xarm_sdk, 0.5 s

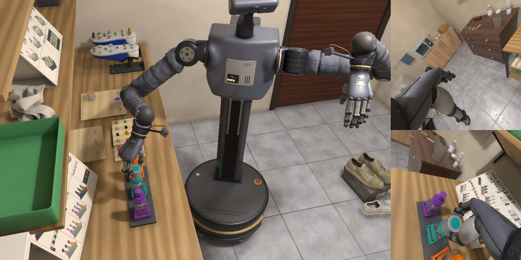R 520 -363 169, 3 -1 -100, 92 -39 3, 35, tips 15 20 124, 24 71 125, 5 70 125, -10 43 56, -22 42 51. L 420 355 471, 0 0 -100, -100 0 0, 96, tips 15 12 123, 21 -106 124, 4 -106 125, -13 -107 122, -28 -104 102. Base. Camera 1352 -10 1184, -73 -10 -68, -15 99 1
right.set_servo_cartesian([519.6, -362.6, 168.9, 178.2, 0.0, 67.0])
right.set_gripper_position(314)
right.move_thumb(15.3, 20.0, 124.2)
right.move_index(24.0, 70.6, 125.3)
right.move_middle(5.4, 70.3, 125.2)
right.move_ring(-10.2, 42.9, 55.7)
right.move_little(-22.1, 42.1, 50.7)
left.set_servo_cartesian([420.1, 354.6, 470.9, 180.0, -0.1, -90.0])
left.set_gripper_position(850)
left.move_thumb(15.0, 12.0, 123.1)
left.move_index(21.1, -105.7, 124.2)
left.move_middle(4.0, -106.2, 125.3)
left.move_ring(-12.5, -106.9, 121.5)
left.move_little(-28.1, -104.4, 102.2)
base.move(0.0, 0.0, 0.0)

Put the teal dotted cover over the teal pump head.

right.set_servo_cartesian([519.3, -362.8, 166.1, 178.5, 0.0, 67.1])
right.set_gripper_position(411)
right.move_thumb(15.1, 13.9, 123.9)
right.move_index(24.1, 77.4, 125.3)
right.move_middle(5.4, 77.7, 125.3)
right.move_ring(-10.2, 42.5, 56.7)
right.move_little(-21.5, 41.7, 51.0)
left.set_servo_cartesian([420.6, 354.2, 470.9, 180.0, 0.0, -90.0])
